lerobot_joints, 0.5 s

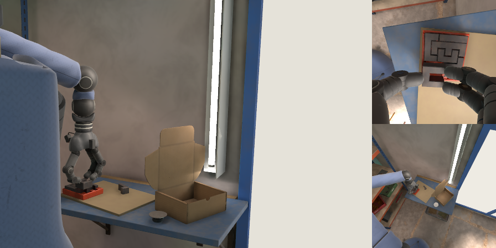R joints 113 -10 110 117 66 12 -125, 586 -569 68, 0 0 -100, 33 -94 0, 32, tips 0 -29 159, 15 26 161, -15 26 161. Torso joints 521. Base. Camera -735 -10 516, 79 -59 -17, -60 -80 3
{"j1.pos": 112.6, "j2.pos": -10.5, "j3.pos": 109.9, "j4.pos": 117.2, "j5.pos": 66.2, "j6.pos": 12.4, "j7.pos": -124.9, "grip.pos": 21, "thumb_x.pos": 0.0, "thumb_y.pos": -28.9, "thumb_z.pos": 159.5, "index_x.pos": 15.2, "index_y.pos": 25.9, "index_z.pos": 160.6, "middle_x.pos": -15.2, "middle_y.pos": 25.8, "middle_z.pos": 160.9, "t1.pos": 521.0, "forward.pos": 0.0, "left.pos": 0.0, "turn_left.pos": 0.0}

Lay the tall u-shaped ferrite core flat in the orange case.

{"j1.pos": 112.0, "j2.pos": -11.4, "j3.pos": 109.8, "j4.pos": 117.4, "j5.pos": 65.5, "j6.pos": 12.3, "j7.pos": -124.5, "grip.pos": 11, "thumb_x.pos": 0.0, "thumb_y.pos": -20.6, "thumb_z.pos": 155.3, "index_x.pos": 15.2, "index_y.pos": 19.5, "index_z.pos": 158.0, "middle_x.pos": -15.2, "middle_y.pos": 19.4, "middle_z.pos": 157.7, "t1.pos": 521.1, "forward.pos": 0.0, "left.pos": -0.1, "turn_left.pos": 0.0}
